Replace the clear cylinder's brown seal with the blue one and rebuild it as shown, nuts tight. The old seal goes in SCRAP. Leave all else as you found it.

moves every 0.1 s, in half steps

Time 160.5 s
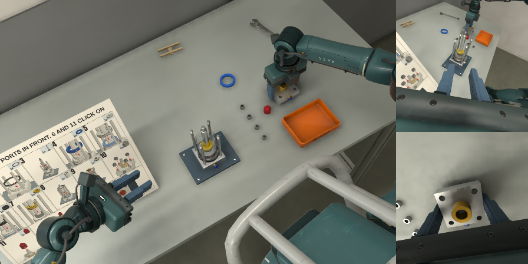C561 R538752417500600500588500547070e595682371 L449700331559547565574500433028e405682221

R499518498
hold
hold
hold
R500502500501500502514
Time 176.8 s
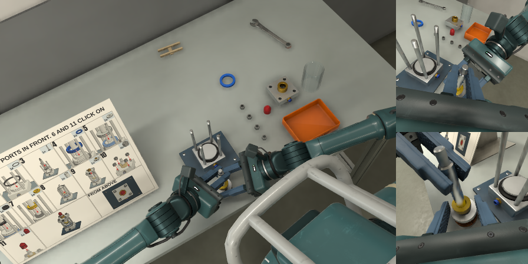C561 R488746341412547487486500599046e608705364 L493728344559547566575500433015e405691259

L500500500500500500514
L500500500500500500508
hold
hold
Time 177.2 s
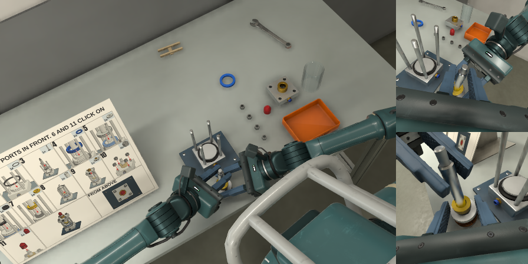C561 R488745341412547487486500599046e608705364 L493728344559547566575500433023e405691259

hold
hold
R500486500 L484500484500500500512
R500472500 L468500464
R500458500 L452484448
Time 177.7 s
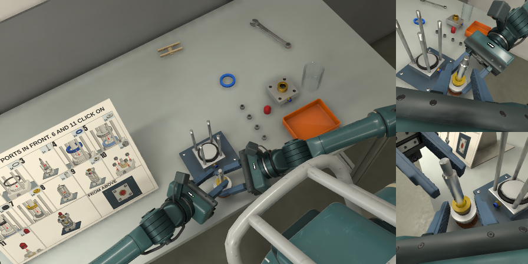C561 R488742341413547487486500599046e608704364 L489728339559547566575500434035e404689253

R500452500 L446470442
R500446500e503484503 L452460448e496444415
R500442500e501462508 L464464461e503456430
R500438500e499450511 L481478479e504480459
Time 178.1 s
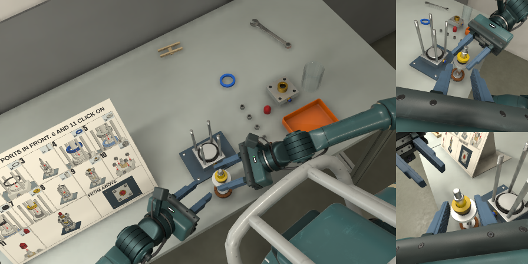C561 R488730342412547487486500599046e609698366 L479720330558547566575500434035e402679236

R500434500
R499432498
R505434503
R530456514500504500500
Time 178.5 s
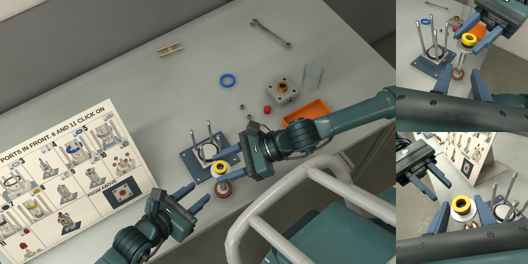C561 R488718342413547487486500599046e609689367 L479720330559547566575500434035e403679234

R557488528500510500500
R572538534501512502500e581502457
R570580534500514500500
R555606529500514500500
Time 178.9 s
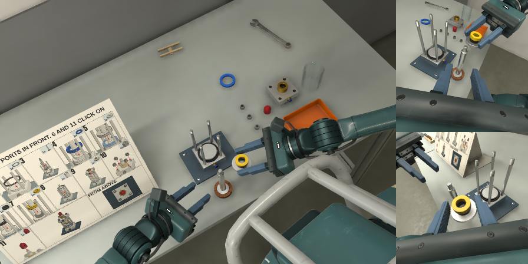C561 R503727348412547496495500600046e624689359 L479720330559547566575500434035e403679234

R543616522499512498500
R528608514500510500500
R515594508500510500500
R507564502
